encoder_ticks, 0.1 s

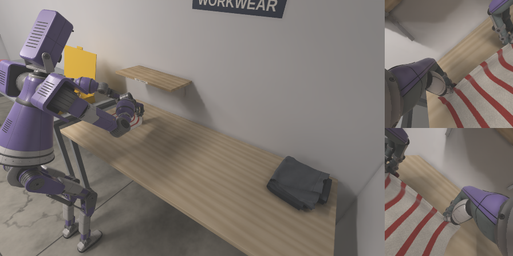R joints 64 20 -44 89 16 -72 38, 608 -78 861, 8 1 -100, 99 9 8, 0, tips 14 40 125, 22 48 125, 5 49 125, -13 47 122. L joints 91 37 -85 87 38 -51 54, 619 119 860, 8 -1 -100, -98 20 -8, 0, tips 13 -41 125, 21 -51 126, 5 -50 125, -12 -47 122. Torso joints 445. Base. Camera -371 -1121 1639, 74 42 -53, 53 -85 7
2778,2278,1543,3066,2231,1231,2484,0,14,40,125,22,48,125,5,49,125,-13,47,122,3078,2472,1086,3043,2482,1469,2662,0,13,-41,125,21,-51,126,5,-50,125,-12,-47,122,445,0,0,2048

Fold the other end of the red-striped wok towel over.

2774,2286,1547,3091,2230,1219,2488,0,19,73,108,19,29,116,5,41,120,-13,48,122,3079,2486,1090,3069,2474,1459,2670,0,19,-74,108,19,-31,117,5,-41,121,-12,-47,122,445,0,0,2048
